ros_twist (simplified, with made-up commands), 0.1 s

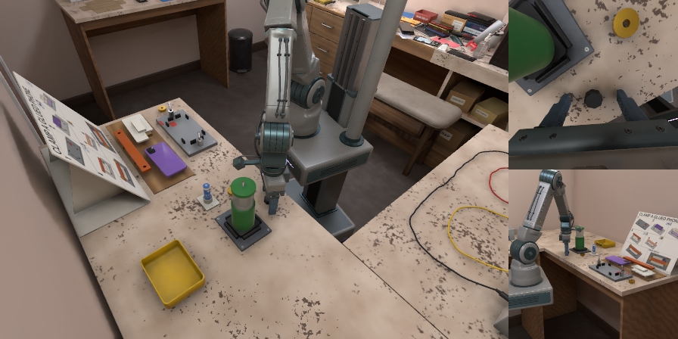R 352 310 865, 0 0 -100, -27 -96 0, 75. Camera 645 785 1532, -32 -63 -70, -90 43 3

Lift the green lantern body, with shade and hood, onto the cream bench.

twist: {linear: {x: 0.000, y: 0.000, z: 0.000}, angular: {x: 0.00, y: 0.00, z: 0.00}}
gripper: {position: 0.084}
